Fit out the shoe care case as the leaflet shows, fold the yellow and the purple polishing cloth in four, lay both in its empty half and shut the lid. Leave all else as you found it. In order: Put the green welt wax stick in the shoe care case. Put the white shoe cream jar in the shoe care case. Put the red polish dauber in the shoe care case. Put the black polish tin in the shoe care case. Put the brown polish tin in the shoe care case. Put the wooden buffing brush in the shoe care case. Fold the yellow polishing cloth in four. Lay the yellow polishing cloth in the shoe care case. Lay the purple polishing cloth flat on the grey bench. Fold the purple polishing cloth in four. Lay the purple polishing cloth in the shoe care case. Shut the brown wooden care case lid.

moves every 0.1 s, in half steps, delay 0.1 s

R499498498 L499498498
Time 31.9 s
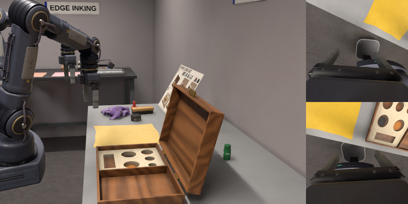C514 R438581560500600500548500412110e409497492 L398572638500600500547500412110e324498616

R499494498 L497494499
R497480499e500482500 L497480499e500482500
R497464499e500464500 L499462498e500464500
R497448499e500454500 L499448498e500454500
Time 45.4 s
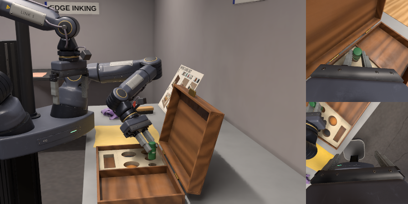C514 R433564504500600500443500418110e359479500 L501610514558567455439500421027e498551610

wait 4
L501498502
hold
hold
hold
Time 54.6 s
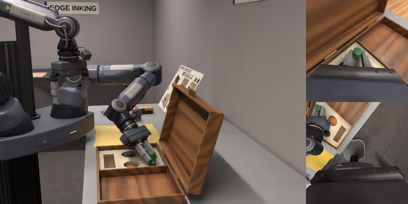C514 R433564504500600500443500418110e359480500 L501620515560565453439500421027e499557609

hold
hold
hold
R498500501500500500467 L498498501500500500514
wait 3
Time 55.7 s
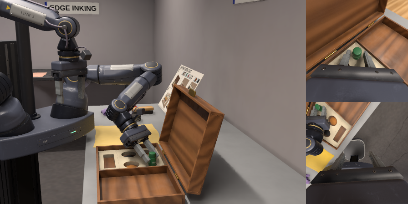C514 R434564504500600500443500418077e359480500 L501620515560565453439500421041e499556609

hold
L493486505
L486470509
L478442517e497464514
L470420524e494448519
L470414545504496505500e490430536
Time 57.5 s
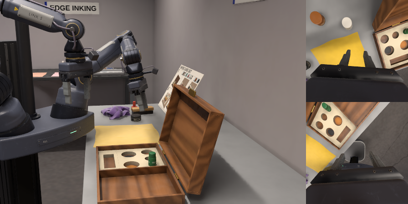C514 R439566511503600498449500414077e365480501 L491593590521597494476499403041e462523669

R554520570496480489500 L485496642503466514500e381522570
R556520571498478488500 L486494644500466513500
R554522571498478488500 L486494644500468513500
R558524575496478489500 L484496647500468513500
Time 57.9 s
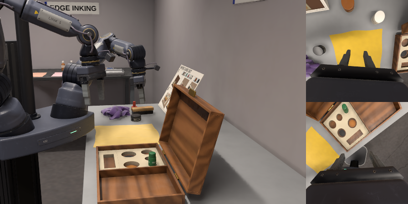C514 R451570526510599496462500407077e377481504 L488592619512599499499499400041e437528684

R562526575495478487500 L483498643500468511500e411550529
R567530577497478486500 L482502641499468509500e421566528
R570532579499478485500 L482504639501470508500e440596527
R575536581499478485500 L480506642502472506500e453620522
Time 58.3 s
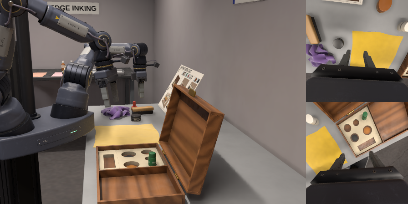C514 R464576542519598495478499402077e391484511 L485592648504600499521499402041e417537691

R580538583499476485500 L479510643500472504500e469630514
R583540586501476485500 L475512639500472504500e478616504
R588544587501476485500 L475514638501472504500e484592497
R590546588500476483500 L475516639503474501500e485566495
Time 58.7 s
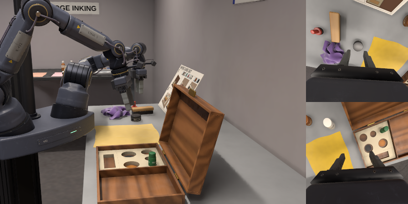C514 R481584559529596498494500400077e406492521 L481593677501600499540499408041e409561694

R590544588502476482500 L480516640503474501500e490536495
R590550588503476484500 L475522639503474501500e499530496
R589548584503478484500 L474522631503476501500e499512498
R582554570501482487500 L476536607502480499500e499514498
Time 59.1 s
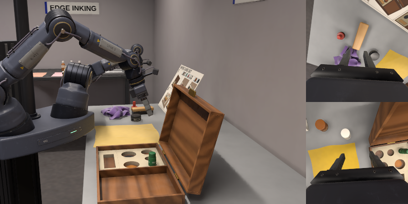C514 R500594578538592504511500401077e421505533 L477597706500600499556499417041e407571693

R570562555502486489500 L483550579503484501500e499512498
R553558534502492493500 L490556547e499520496
R533544515 L495548521
R516524503501498497500 L498530505502498499500
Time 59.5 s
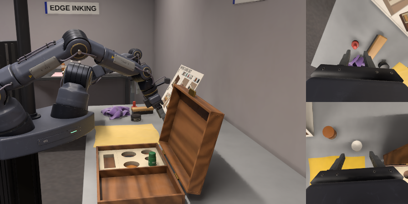C514 R515607590543590509521500402077e431522542 L474605723500600499565499424041e407573692

R506512498 L498514501
hold
hold
hold
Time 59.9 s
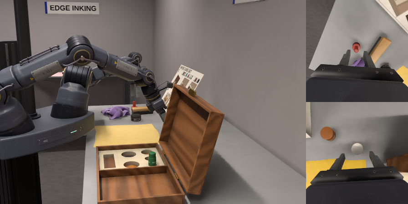C514 R517610591544589510522500402077e432526543 L474610724500600500565500424041e406576692

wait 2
R497498497 L499500498
L499500496
R497498497
hold
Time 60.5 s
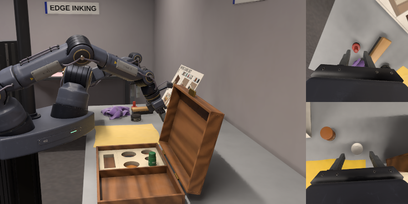C514 R517610590544589510522500402077e432526543 L474610723500600500565500424041e406576692

hold
R506510500 L493510498e499518496
R515526499 L489526498e495534491
R522544500 L488542496e494540489
R525546504 L492548496e494534489
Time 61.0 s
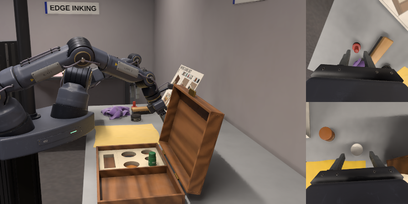C514 R518613590544589510522500402077e433529543 L473613723500600500565500424041e405579691

R520544503 L495544498e495528491
R516530503 L498532501
R509518501 L497518499
hold
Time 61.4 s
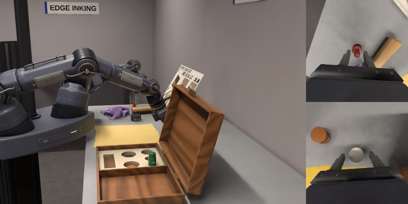C514 R523622591544589510522500402077e436539546 L472621723500600500565500424041e404585690

R497500499 L497500499
hold
hold
hold
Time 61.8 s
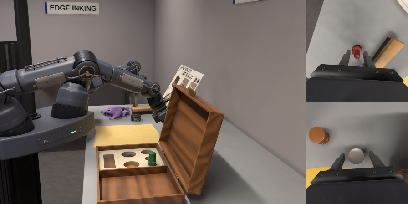C514 R524623591544589510522500402077e436540546 L472623723500600500565500424041e404585689

R497498499500500500460 L500498500502500499460
R497498499500500500460
R497498499500500500460 L497498499500500500500
hold
hold
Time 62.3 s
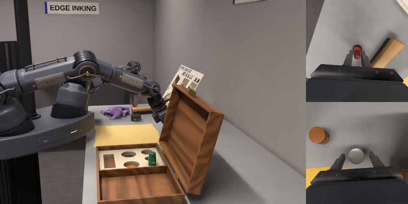C514 R524623591544589510522500402069e436540546 L472623723500600500565500424018e404585689

R499498498500500500460
R499498498500500500460
R497498499500500500490
R493490498500500500490 L499490498
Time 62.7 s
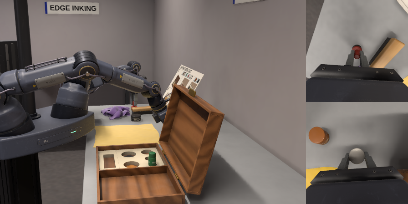C514 R524623591544589510522500402045e437540546 L472623723500600500565500424016e404585689

R486476497500500500490 L499476498
R476454494 L497456499
R465432492 L497438499
R455416489 L499426496e512466510
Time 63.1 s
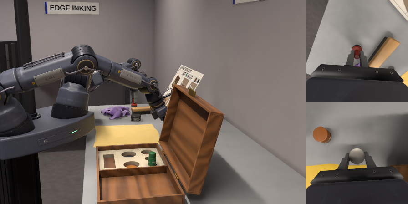C514 R521617590544589510522500402045e435535545 L472617723500600500565500424016e404583690

R450410487 L503420490500502500500e516466509
R443424479500502500500 L515430467500506500500e514460510
R434446467 L534448430500512500500e512458508
R429474458 L548474401500518500500e509456507
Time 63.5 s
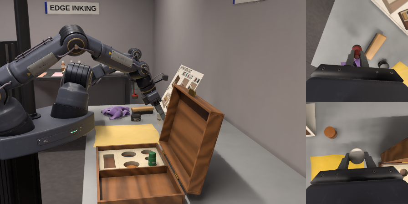C514 R510600587545589510521500402045e428516540 L474602719500600501563500422016e406575692

R435490456501504502500 L556488387499520498500e514444508
R437500457 L556496381497520499500e524442506
R440502454500504500500 L553500378497522499500e536464504
R451498450500504500500 L549500379499522498500e546464504
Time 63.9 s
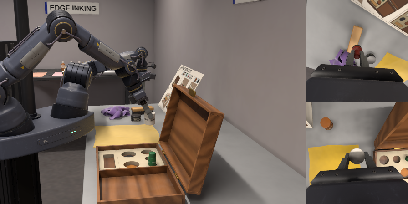C514 R498599579544589509520500402045e420504534 L484600699500600501553501415016e409564694

R465500440 L543502375498520501500e549468501
R485496431500504500500 L535498372498520501500e559480499
R500498421500504500500e493492453 L527498366497520499500
R512496419500506500500e497504448 L520498371499518498500e566492493
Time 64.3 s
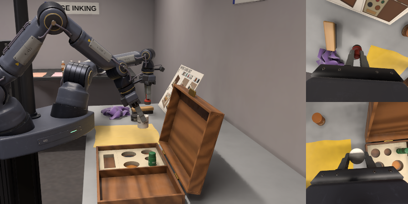C514 R491598566545589508517500401045e414497528 L494600670500600501538501408016e420558694

R517496415500506500500 L517500368500518500500e569466489
R517496421 L512496372500518500500e575460483
R513508438500504500500 L503496383497516499500e570480480
R509522460 L495494400497514499500e559494482
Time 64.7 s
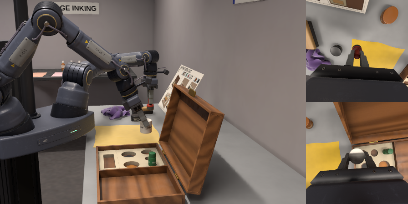C514 R495599549545589507514501401045e414498516 L497600644500600501526501404016e434553691

R503530480 L486490416498512501500e551494483
R499538492 L480490424498510501500
R497542497 L479490427500508500500e540468481
R498536501 L481490437500506500500e533454479
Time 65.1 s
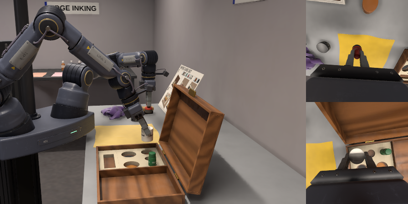C514 R496606545545589506512500401045e416501514 L495599626500600500518500402016e445551687

R496528501 L484492451500506500500
R496516500 L489494470
R497508499 L494496485
R497502499
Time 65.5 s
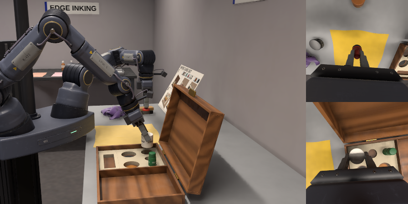C514 R496611545545589506513500401045e419504517 L492598618500600501515501401016e451545684

L497498497
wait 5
L496498501
hold
hold
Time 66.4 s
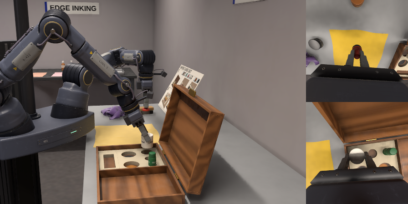C514 R496611545545589506512500401045e419504517 L492598617500600501515501401016e452544684

hold
R497500499
R497504499
R495508498
R496510500
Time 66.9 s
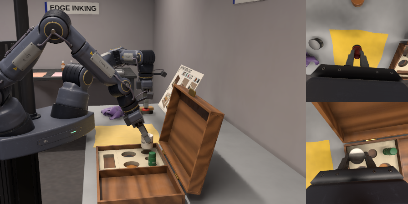C514 R496612545545589506512500401045e420504517 L492598617500600501515501401016e452544684

R496510500
R496510500
R495510498
R496510500
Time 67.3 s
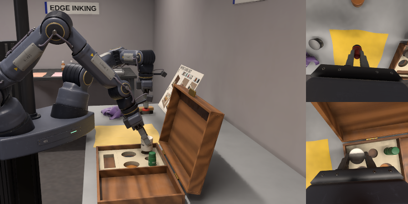C514 R496615545545589506512500401045e420505518 L492598617500600501515501401016e452544684

R497510499
R498510501
R497510499
R496510500
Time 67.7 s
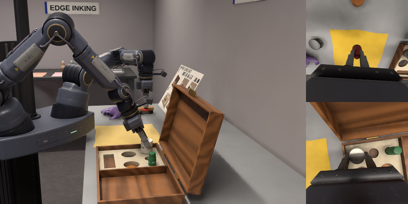C514 R496617545545589506512500401045e422506519 L492598617500600501515501401016e452544684

R496510500
R496510500
R496510500
R496510500
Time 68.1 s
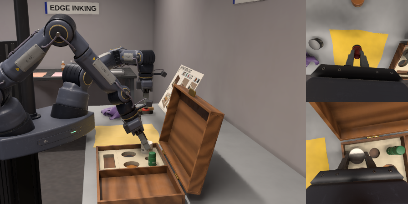C514 R496620545545589506513500401045e423507521 L492598617500600501515501401016e452544684

R496512500
R496510500498500501500
R497498499500500500500
hold
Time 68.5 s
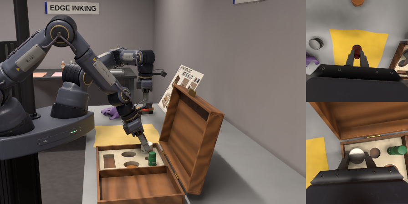C514 R496621545545589505512500401045e423508522 L492598617500600501515501401016e452544684

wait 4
R496498500500500500514
hold
hold
hold
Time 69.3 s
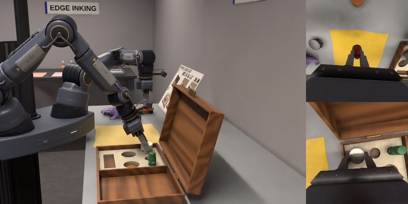C514 R496621545545589506512500401045e423508522 L492598617500600501515501401016e452544684

hold
hold
R497492499
R493476498
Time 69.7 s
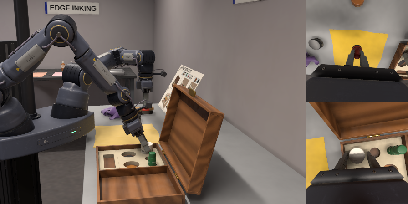C514 R496621545545589506512500401059e423508522 L492598617500600501515501401016e452544684

R487452499
R480426497
R473412491498502501500 L495498493
R463406475500506504500 L493496477500502500500
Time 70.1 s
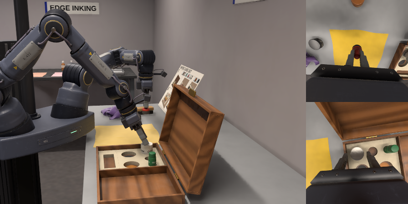C514 R494614545545589506512500401059e418502519 L492598617500600501515501401016e452544684

R453416454499510509500 L492496450500504500500
R438436419499516515500 L487494409500506500500
R427462395499520520500 L483492380500508500500e596488432
R425472385500524523500 L483490370500510500500e604488412
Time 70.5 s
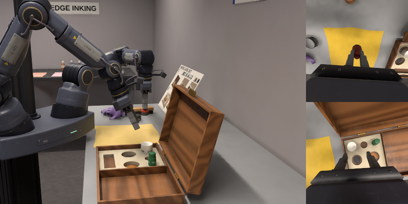C514 R484595535540591502505500400059e404492509 L491597607500600501513501401016e460542678

R422472382500526523500 L486492364498510501500e602488396
R423472386502526523500 L493494366497508499500e593492384
R423474386502524523500 L498496364497506499500e586502376
R430476392504524522500 L507498365498506501500e573506370
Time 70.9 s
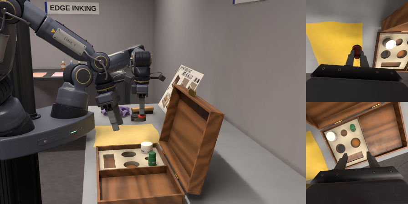C514 R469589512526597497488500401059e391488497 L489596580500600501507501400016e481540657

R432476393504524522500 L515500364498506501500e561510366
R434476399503524520500 L523502368499506498500e547514369
R438476402504524518500 L529506372e535518372
R438476402506524517500 L530514376497504499500e524522376
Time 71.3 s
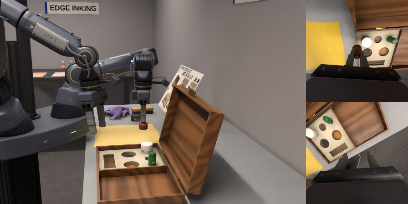C514 R455584490511599497472500404059e381487491 L492596552500600501503501400016e494541630

R444476401506524515500 L528528391e514524394
R456478412503520509500 L518550429e509536433
R470482430500516504500 L509560467
R479486450499512503500 L504556492
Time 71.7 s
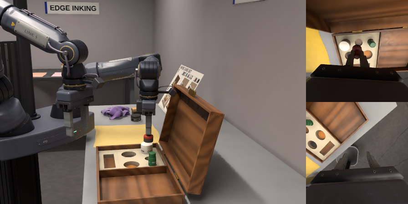C514 R445580473501600500458500409059e375487487 L497601531500600500501501400016e498546609

R490492472501508502500 L503536501
R494496485 L501518502
R498498494500502500500 L499508503
hold
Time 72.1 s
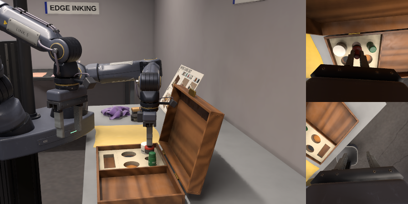C514 R442578463500600500451500413059e374488486 L498611529500600500501500400016e498551608

hold
hold
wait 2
R497500503 L500498500
R498500505
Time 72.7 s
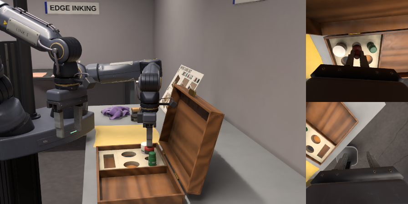C514 R442578462500600500451500413059e374488486 L498611529500600500501500400016e498551608

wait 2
L499498503
hold
L499502503
L499508503
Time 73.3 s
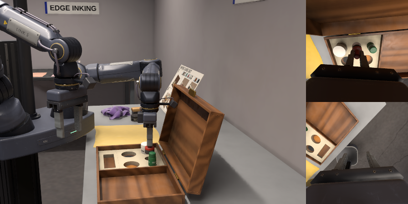C514 R442578463500600500451500413059e374488486 L498611529500600500501500400016e498551608

L499510503502500499500
L499510503
L497510503
L497510503
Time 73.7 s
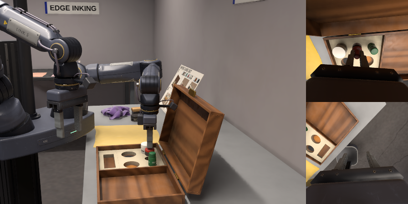C514 R442578463500600500451500413059e374488486 L498613529500600501501501400016e498552608

L499510503
L498510501
L498512501
L498512501
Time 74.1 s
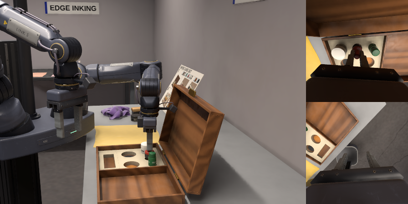C514 R442578463500600500451500413059e374488486 L498616530500600501501501400016e498553608

L499510503
L499510503
L499512503
L498512501
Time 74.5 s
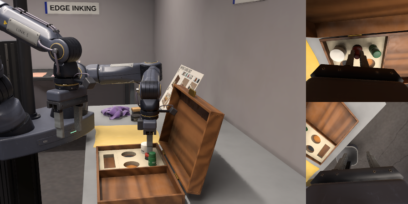C514 R442578463500600500451500413059e374488486 L498619530500600500501500400016e498554608

L498510501e500512496
L498510501e500512496
L499510503e501514502
L499510503e501512502
